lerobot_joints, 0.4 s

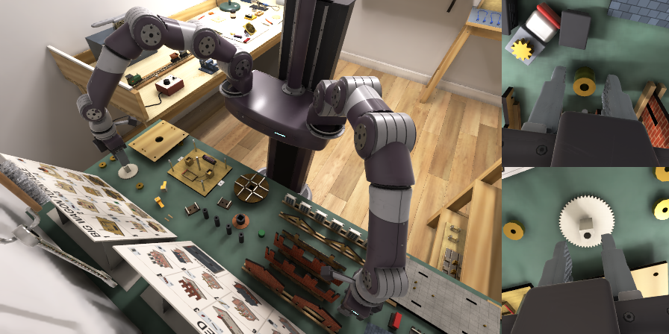R joints 21 49 6 81 0 44 -15, 514 -366 837, 1 0 -100, -10 -99 0, 33. L joints 36 54 16 66 1 45 55, 468 479 784, -1 -1 -100, 100 1 -1, 40. Torso joints 641. Base. Camera 731 349 1508, -52 -36 -77, -58 82 1
{"right_j1.pos": 21.4, "right_j2.pos": 49.2, "right_j3.pos": 5.5, "right_j4.pos": 80.9, "right_j5.pos": 0.0, "right_j6.pos": 43.9, "right_j7.pos": -15.5, "right_grip.pos": 35, "left_j1.pos": 35.7, "left_j2.pos": 53.7, "left_j3.pos": 16.3, "left_j4.pos": 66.2, "left_j5.pos": 0.5, "left_j6.pos": 44.6, "left_j7.pos": 54.5, "left_grip.pos": 43, "t1.pos": 640.5, "forward.pos": 0.0, "left.pos": 0.0, "turn_left.pos": 0.0}

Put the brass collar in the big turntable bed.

{"right_j1.pos": 21.4, "right_j2.pos": 49.2, "right_j3.pos": 5.5, "right_j4.pos": 80.9, "right_j5.pos": 0.0, "right_j6.pos": 43.9, "right_j7.pos": -15.4, "right_grip.pos": 35, "left_j1.pos": 35.7, "left_j2.pos": 54.1, "left_j3.pos": 16.5, "left_j4.pos": 66.1, "left_j5.pos": 0.2, "left_j6.pos": 43.8, "left_j7.pos": 54.8, "left_grip.pos": 43, "t1.pos": 640.6, "forward.pos": 0.1, "left.pos": -0.2, "turn_left.pos": 0.0}
